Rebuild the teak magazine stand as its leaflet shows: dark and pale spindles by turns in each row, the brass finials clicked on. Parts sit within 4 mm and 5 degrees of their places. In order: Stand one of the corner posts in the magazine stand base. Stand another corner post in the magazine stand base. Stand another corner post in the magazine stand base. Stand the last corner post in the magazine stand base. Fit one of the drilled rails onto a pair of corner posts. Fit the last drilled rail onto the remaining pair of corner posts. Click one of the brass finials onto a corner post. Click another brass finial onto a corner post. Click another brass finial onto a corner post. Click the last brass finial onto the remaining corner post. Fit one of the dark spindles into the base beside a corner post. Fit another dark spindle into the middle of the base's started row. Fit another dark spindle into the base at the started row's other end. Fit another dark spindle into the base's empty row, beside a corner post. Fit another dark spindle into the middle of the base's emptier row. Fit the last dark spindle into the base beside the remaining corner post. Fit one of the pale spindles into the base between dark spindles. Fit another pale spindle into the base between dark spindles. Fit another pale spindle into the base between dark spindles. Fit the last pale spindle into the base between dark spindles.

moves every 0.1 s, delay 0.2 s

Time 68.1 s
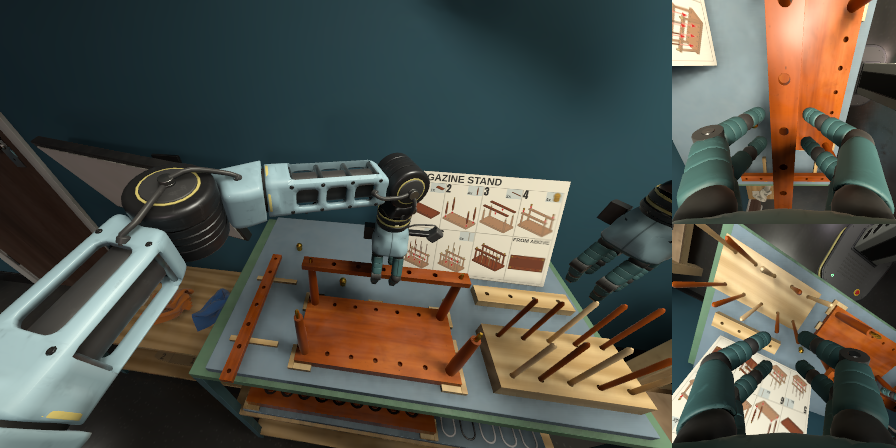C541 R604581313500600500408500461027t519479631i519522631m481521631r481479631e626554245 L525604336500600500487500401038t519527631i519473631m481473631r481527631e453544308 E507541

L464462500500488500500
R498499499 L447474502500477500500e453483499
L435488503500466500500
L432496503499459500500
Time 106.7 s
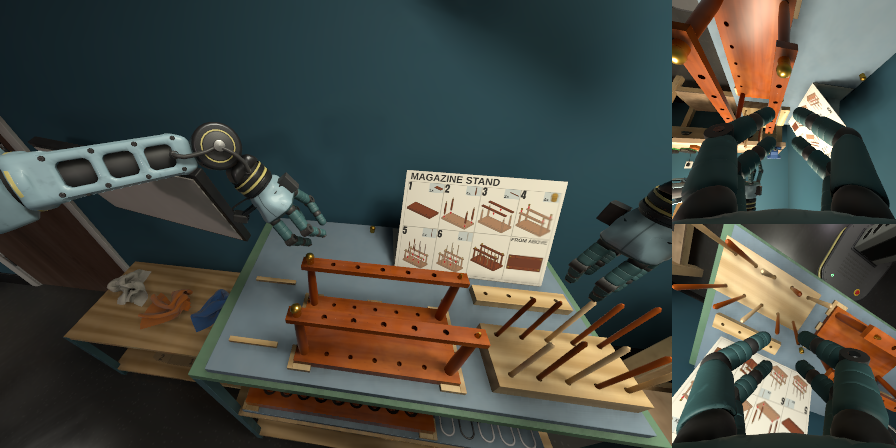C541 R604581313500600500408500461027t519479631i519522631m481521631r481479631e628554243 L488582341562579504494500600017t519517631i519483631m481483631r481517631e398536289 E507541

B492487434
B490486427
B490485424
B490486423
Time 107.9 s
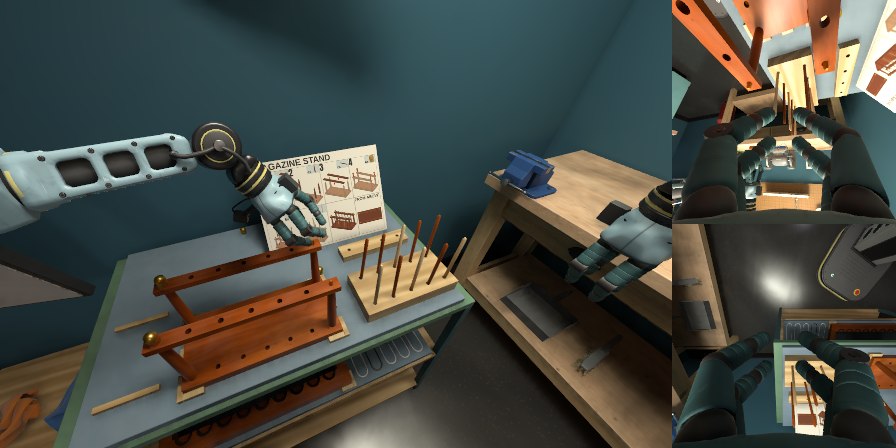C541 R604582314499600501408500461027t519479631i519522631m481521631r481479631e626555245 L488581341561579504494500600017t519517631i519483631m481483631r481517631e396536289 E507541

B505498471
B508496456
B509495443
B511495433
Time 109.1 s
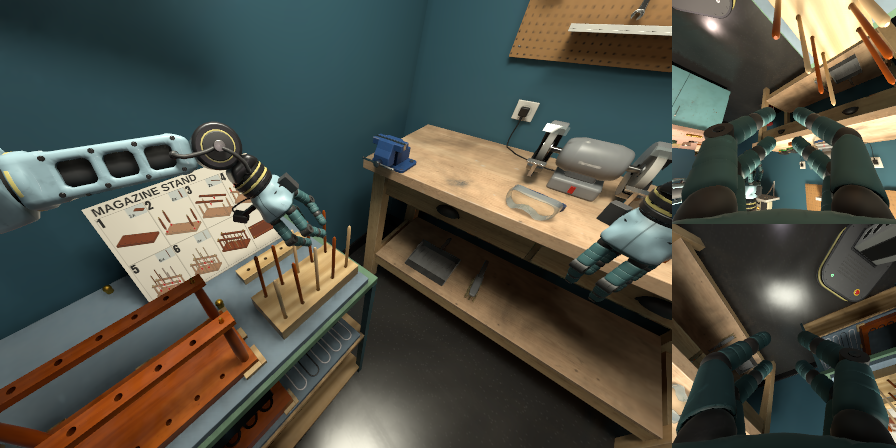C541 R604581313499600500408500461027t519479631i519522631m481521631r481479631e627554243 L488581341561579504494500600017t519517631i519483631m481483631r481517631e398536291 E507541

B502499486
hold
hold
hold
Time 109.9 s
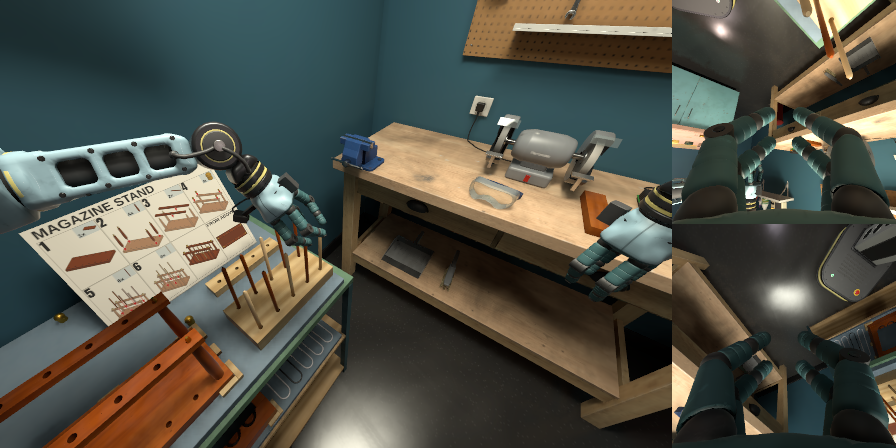C541 R604581313500600500408500461027t519479631i519522631m481521631r481479631e626555246 L488581341561579504494500600017t519517631i519483631m481483631r481517631e396536289 E507541

E558510
E593516
E623521
E641524
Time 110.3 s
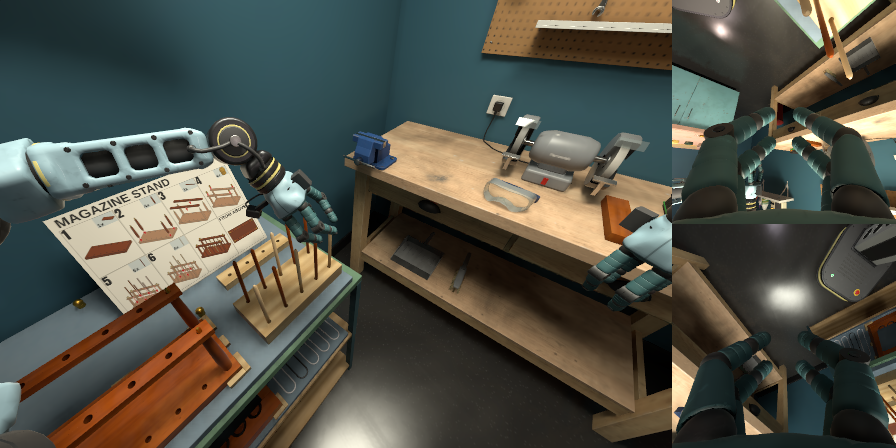C542 R614581300500600500404500473027t519479631i519522631m481521631r481479631e627554230 L502581342561579496507500600017t519517631i519483631m481483631r481517631e405535302 E515542

E647524
E638523
E616519
E582514
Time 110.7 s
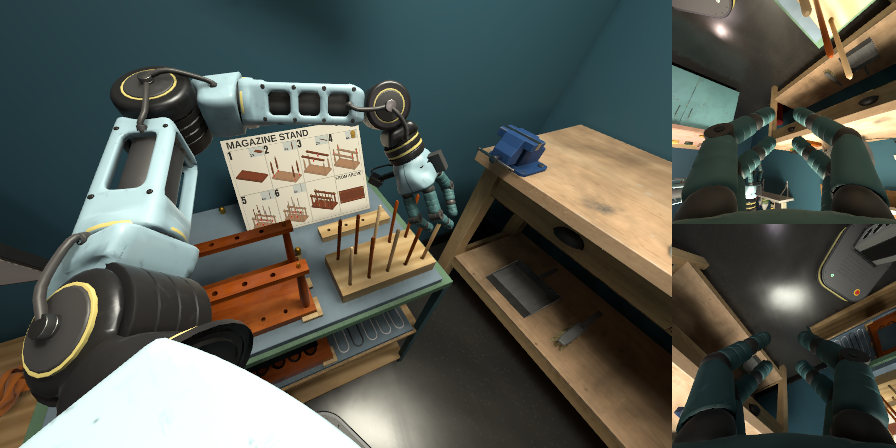C547 R633579230500600501404500529027t519479631i519522631m481521631r481479631e607552163 L562579325550579463560500580017t519517631i519483631m481483631r481517631e458534344 E547548

hold
hold
hold
hold
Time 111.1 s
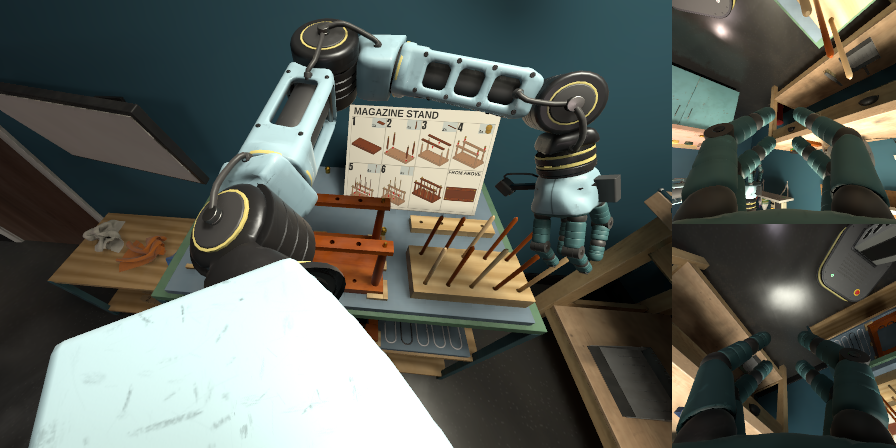C551 R625578186500600501420500560027t519479631i519522631m481521631r481479631e578551132 L590578300534579449583500555017t519517631i519483631m481483631r481517631e499533353 E567551

hold
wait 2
L498491500
L497484502t500505500i500495500m500495500r500505500
L492481510500497500500
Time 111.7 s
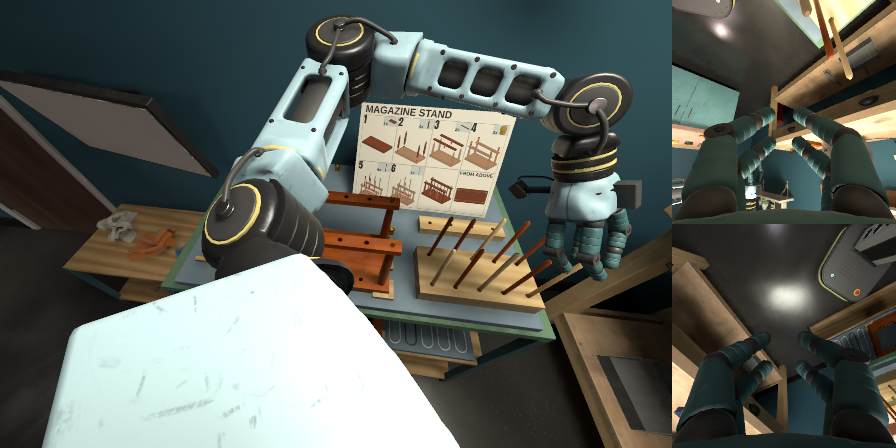C551 R624578184500600501420500561027t519479631i519522631m481521631r481479631e576551131 L591578299533579448584500554017t519517631i519483631m481483631r481517631e500532353 E568551

L486484521501494500500
L475489539501487501500
L466493555502481501500
L458496566502474502500
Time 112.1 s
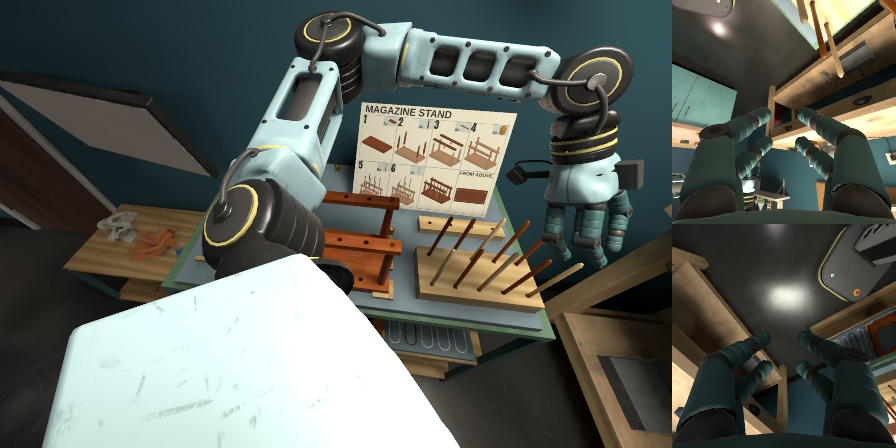C551 R624578184500600501420500561027t519479631i519522631m481521631r481479631e576551131 L588573303536579450581500558027t519522631i519479631m481479631r481521631e496532353 E568551

L455497571502469503500
L455497573502464504500
L456498573502461505500
L456498573502459505500
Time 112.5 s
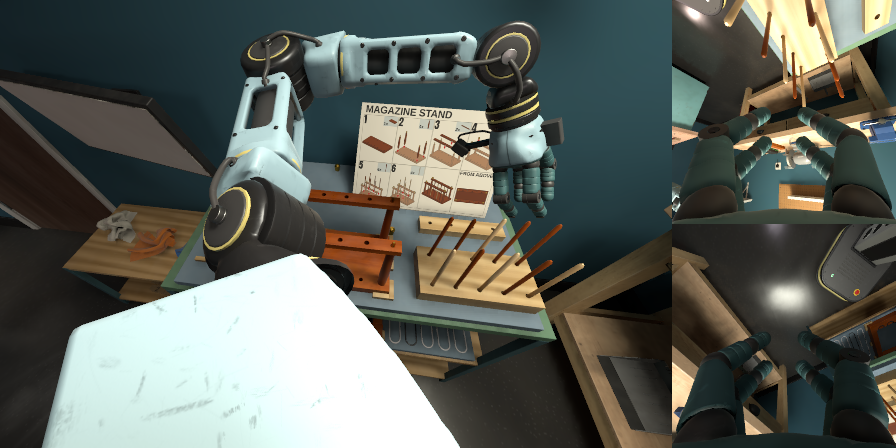C551 R624578184500600501420500561027t519479631i519522631m481521631r481479631e576551131 L573571329549581468555500583027t519522631i519478631m481478631r481522631e471541356 E568551

L456498573502457506500
L456497573502455506500
L456497573501454507500e480519491
L455497573500454506500e485516493
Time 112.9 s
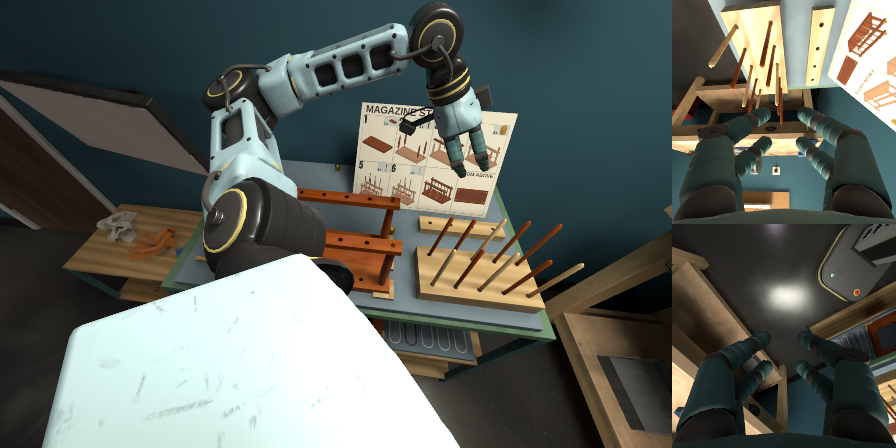C551 R624578184500600501420500561027t519479631i519522631m481521631r481479631e577551131 L558570354554584495508501600027t519522631i519478631m481478631r481522631e457551353 E568551

L455497573499454506500e492510496
L455497573499454506500e494505497
L454498572498455506500e500500500
L454497572498456505500e502498501
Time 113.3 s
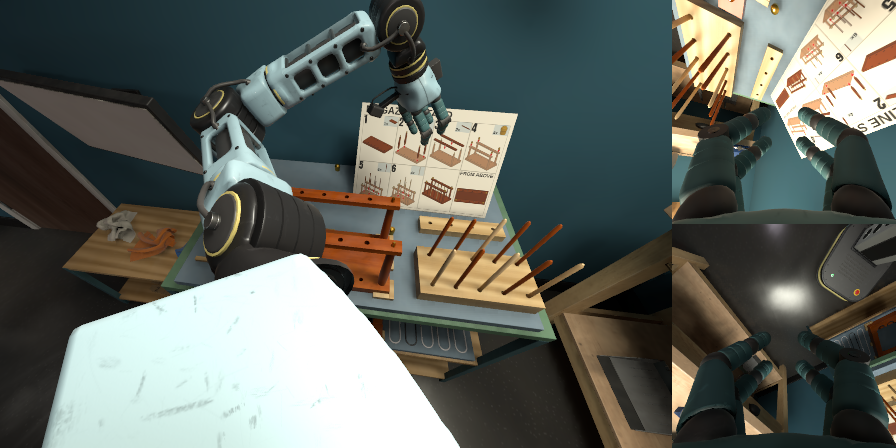C551 R624578184500600501420500561027t519479631i519522631m481521631r481479631e577551131 L542569380544588520456501590027t519522631i519478631m481478631r481522631e452555350 E568551

L453497572498458505500
L452496572498460504500
L452497571498462503500
L452499571498465503500
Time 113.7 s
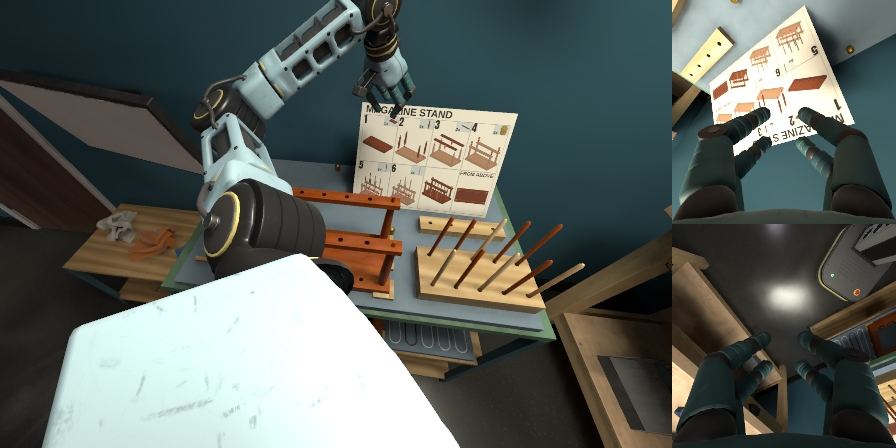C551 R624578184500600501420500561027t519479631i519522631m481521631r481479631e577551131 L526569405525591533418501558027t519522631i519478631m481478631r481522631e454554351 E568551

L452504570498468502500
L455516566499473502500
L460531558500479502500
L469551545501487502500
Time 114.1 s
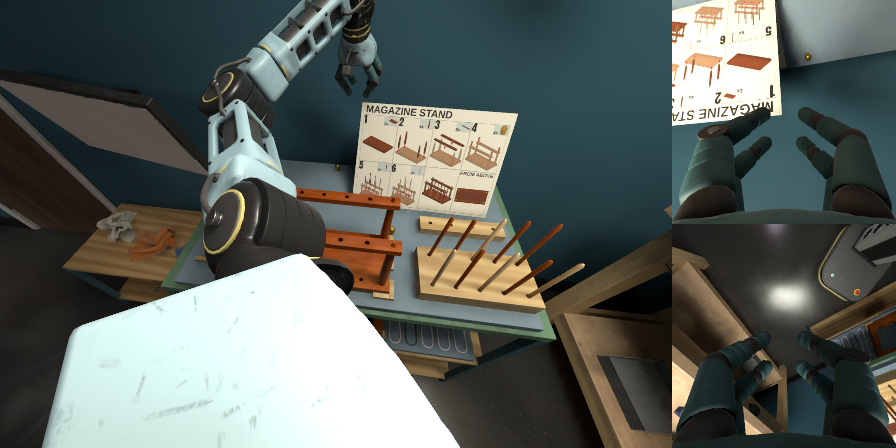C551 R624578184500600501420500561027t519479631i519522631m481521631r481479631e577551131 L509570429510593536403502523027t519522631i519478631m481478631r481522631e460548353 E568551

L478567530
L487578516
L494583506
L497585501
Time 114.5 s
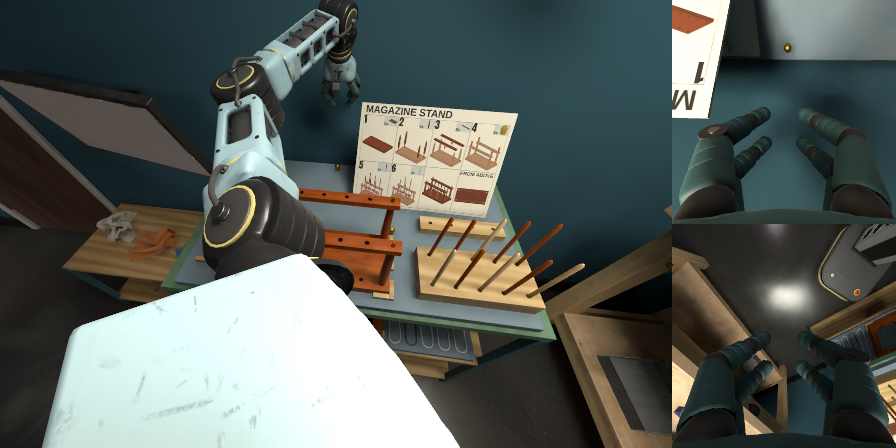C551 R624578184500600500420500561027t519479631i519522631m481521631r481479631e577551131 L501591441504593536401500512027t519522631i519478631m481478631r481522631e462549354 E568551

L499584499
L499577499
L499566499
L498549498
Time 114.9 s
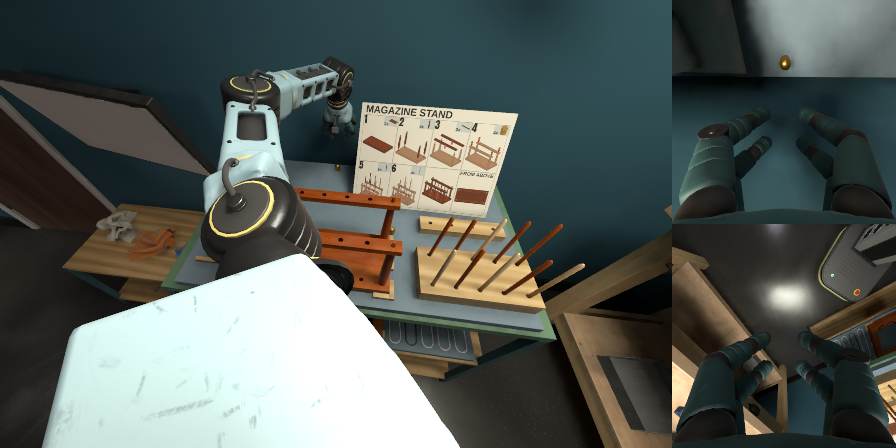C551 R624578184500600500420500561027t519479631i519522631m481521631r481479631e577551131 L500620442504593537401499512027t519522631i519478631m481478631r481522631e465552355 E568551

L499533498
L499519498
L500510498
hold
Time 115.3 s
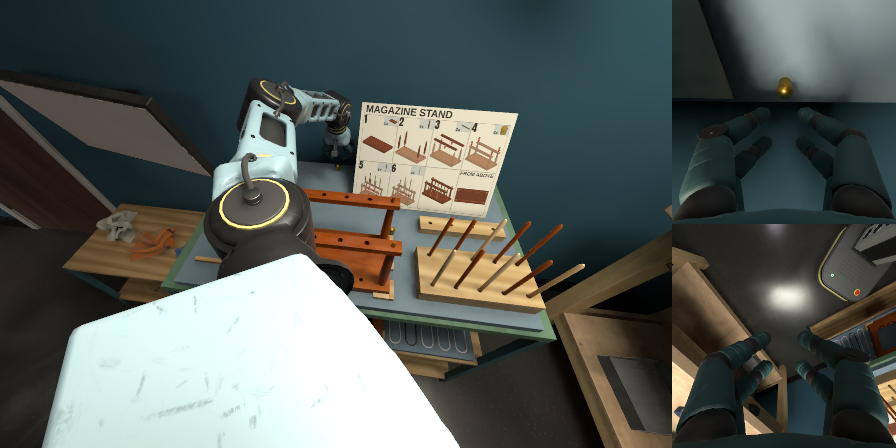C551 R624578184500600500420500561027t519479631i519522631m481521631r481479631e577551131 L500635442504593537401500512027t519522631i519478631m481478631r481522631e470554356 E568551

hold
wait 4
L500498498
hold
L500498498
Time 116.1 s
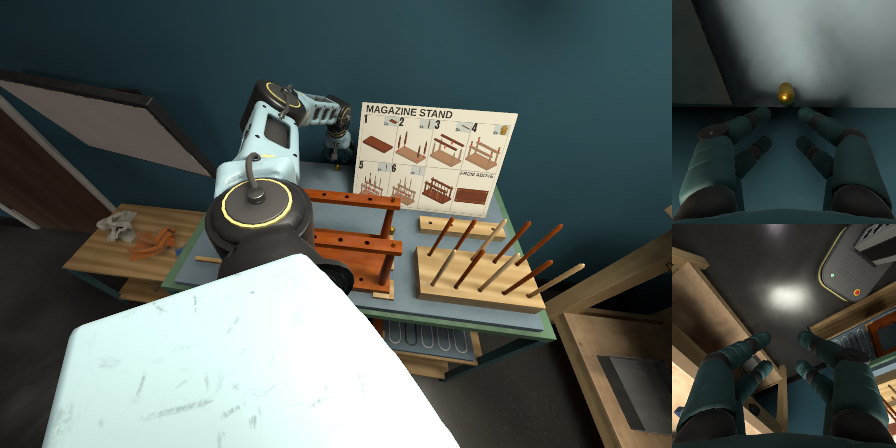C551 R624578184500600500420500561027t519479631i519522631m481521631r481479631e577551131 L500636442504593537401500512027t519522631i519478631m481478631r481522631e471554356 E568551

hold
hold
L498504498
L497510496500500499500
L497514496
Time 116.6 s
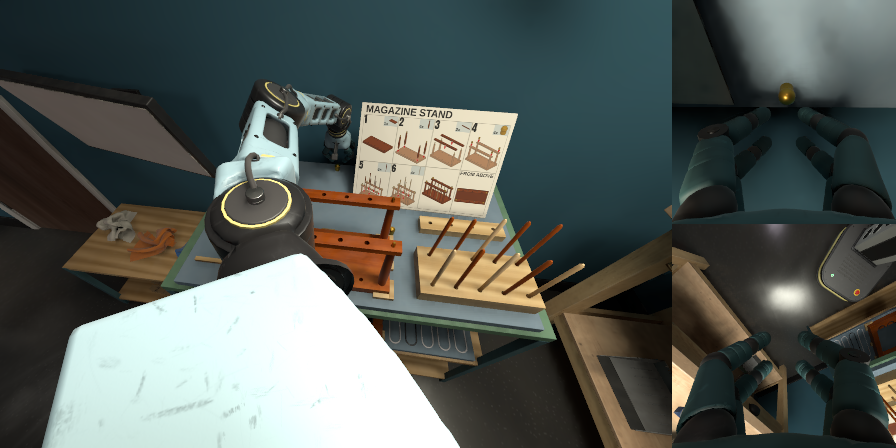C551 R624578184500600500420500561027t519479631i519522631m481521631r481479631e577551131 L500636442504593537401500512027t519522631i519478631m481478631r481522631e470554356 E568551

L498515497t500494500i500505500m500505500r500494500
L499511498t500497500i500502500m500502500r500497500
L500508498t500492497i500513496m500512496r500487496
Lt500495500i500504500m500504500r500495500
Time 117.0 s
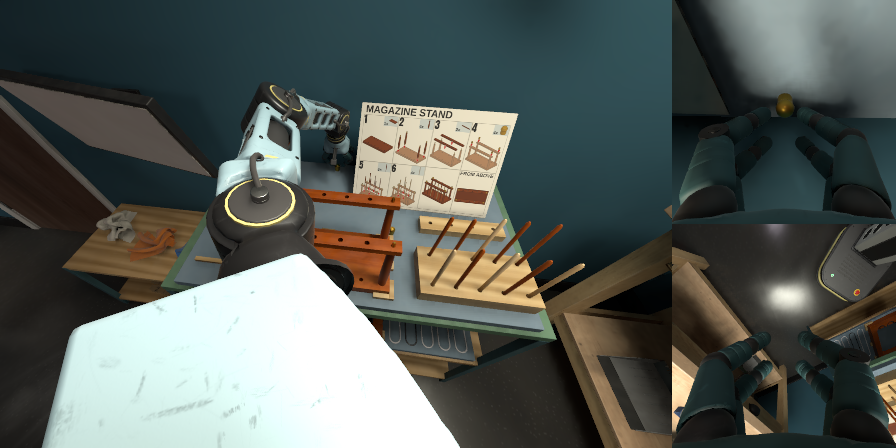C551 R624578184500600500420500561027t519479631i519522631m481521631r481479631e577551131 L500641441505593537401500512021t519518631i519481631m481481631r481519631e472556356 E568551

Lt500501501i500503501m500503501
Lt500503501i500497501m500500502r500499502
Lm500502501
Lt500495498i500506498m500504498r500495498
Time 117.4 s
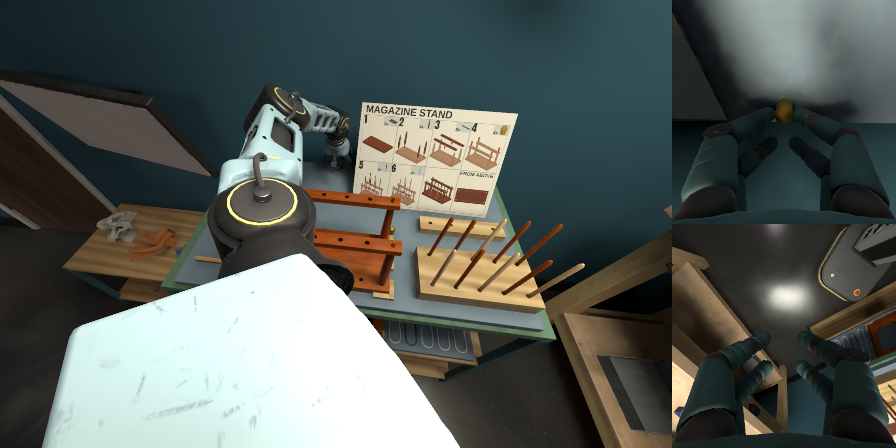C551 R624578184500600501420500561027t519479631i519522631m481521631r481479631e577551131 L500642441505593537401500512019t519518631i519483631m481485631r481514631e472556356 E568551

Lt500486496i500519493m500516493r500484493
Lt500479491i500529485m500525486r500475485
L499497499t500479491i500530484m500524486r500476485
L499490499i500531483
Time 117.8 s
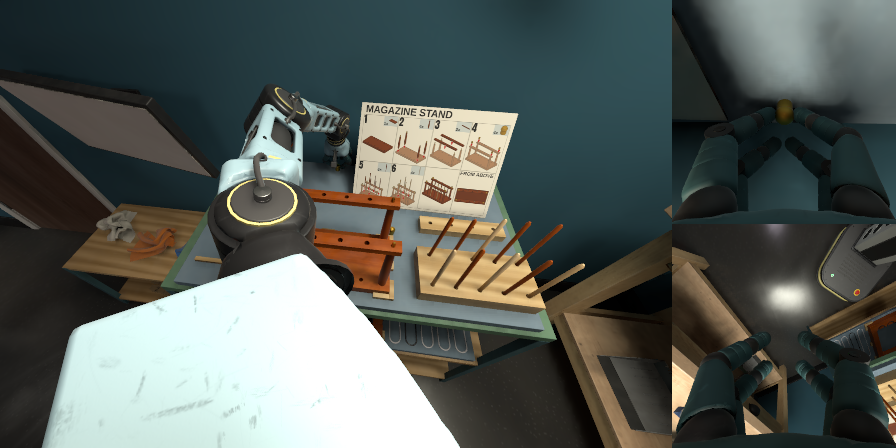C551 R624578184500600500420500561027t519479631i519522631m481521631r481479631e577551131 L500642441505593537401500512014t519515630i519485630m481494627r481505628e472556356 E568551

L500479499m500520488r500480488
L500459499
L500441499
L499425499
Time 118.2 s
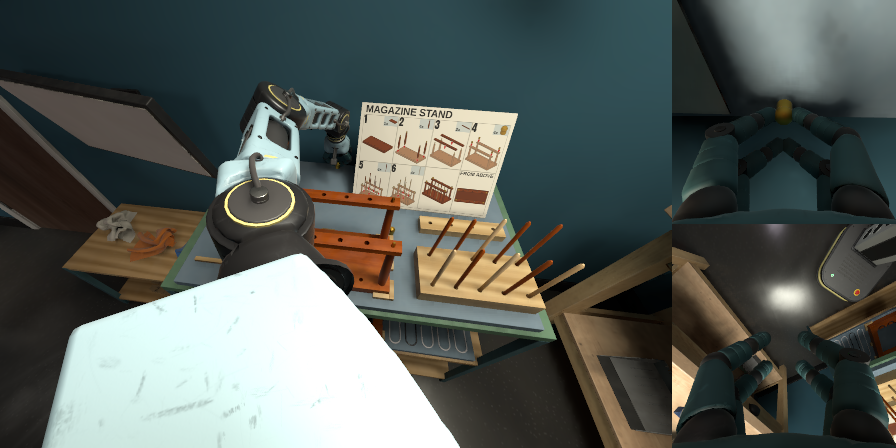C551 R624578184500600500420500561027t519479631i519522631m481521631r481479631e576551131 L500636441505593537401500512013t519515630i519485630m481494627r481504627e469554355 E568551

L499417499
L499414499
L499413498
L500414494
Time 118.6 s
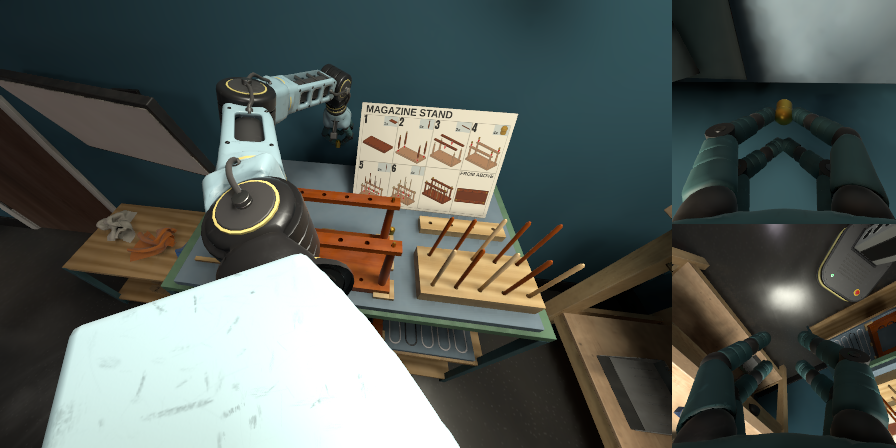C551 R624578184500600500420500561027t519479631i519522631m481521631r481479631e577551131 L500609441505593537401501512013t519515630i519485630m481494627r481504627e460551353 E568551

L502417487500501501500
L505429475500505501500
L509444463500512501500
L513463451500524500500
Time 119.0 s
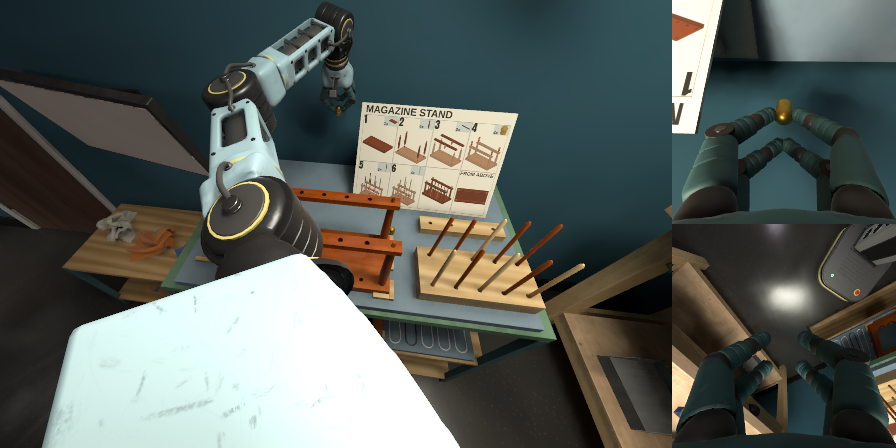C551 R624578184500600500420500561027t519479631i519522631m481521631r481479631e577551131 L501581437506593537401501514013t519515630i519485630m481494627r481504627e459549353 E568551

L516478444500535500500
L516492442500543500500e475518487
L515500444499546501500e479519488
L515504447499547501500
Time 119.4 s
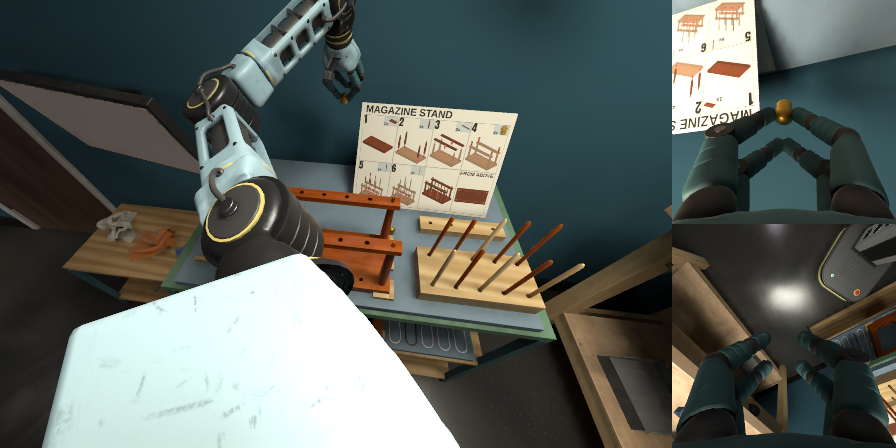C551 R624578184500600500420500561027t519479631i519522631m481521631r481479631e577551131 L506571420518592534412500547013t519515630i519485630m481494627r481504627e450552349 E568551

L514506450498548501500
L513505451498548500500
L511505453498548500500
L510504454499547500500e497507497
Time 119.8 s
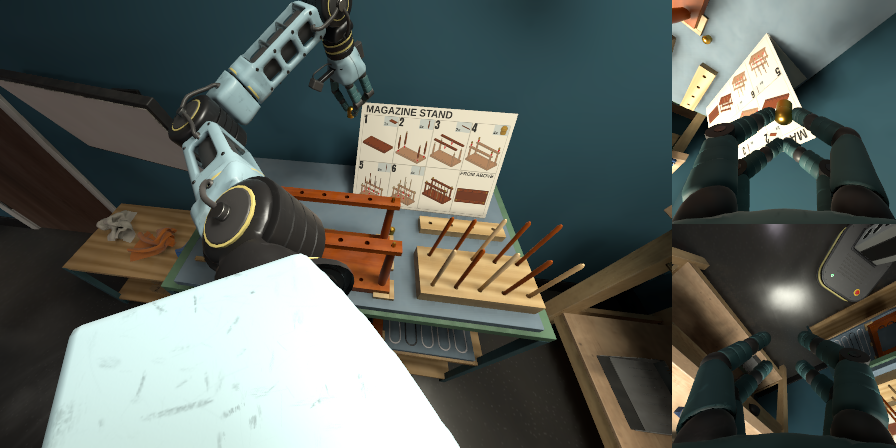C551 R625578184500600500420500561027t519479631i519522631m481521631r481479631e577551131 L511573403532593520450499586013t519515630i519485630m481494627r481504627e444557345 E568551

L509505455499547500500
L509504455499548500500
L509505456499548500500
L508504456499548500500
